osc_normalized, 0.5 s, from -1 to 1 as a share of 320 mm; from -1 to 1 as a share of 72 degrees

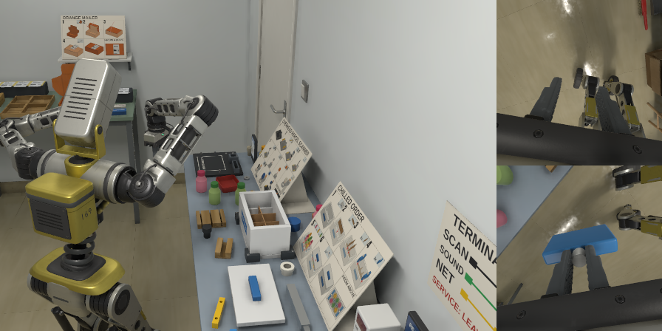R 390 -53 241, 0 0 -100, -100 0 0, 18. L 370 260 195, 0 0 -100, 0 -100 0, 47. Base. Camera -1020 -959 1019, 84 32 -44, 37 -93 3

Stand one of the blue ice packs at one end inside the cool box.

[0.000, 0.000, 0.000, 0.000, 0.000, 0.000, 1.00, 0.000, 0.000, 0.000, 0.000, 0.000, 0.000, 0.15, 0.419, 0.000, 0.000]
